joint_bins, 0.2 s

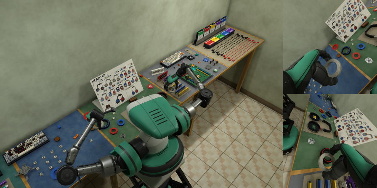R joints 124 96 -110 75 123 -88 -80, 386 -561 101, 0 1 -100, 50 87 0, 67, tips 15 5 124, 24 86 125, 6 88 126, -10 41 65, -21 40 58. L joints 126 72 -78 137 94 -87 53, 371 166 271, 0 1 -100, -97 26 0, 67, tips 14 -6 124, 23 -87 125, 6 -88 125, -10 -41 65, -22 -39 58. Torso joints 221. Base. Camera -499 591 1426, 53 -49 -70, -68 -73 0

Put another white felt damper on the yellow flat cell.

128 128 128 128 128 128 128 172 128 128 128 128 128 128 128 128 128 128 128 128 128 128 128 128 90 129 124 121 124 161 172 128 128 128 128 128 128 128 128 128 128 128 128 128 128 128 128 128 128 128
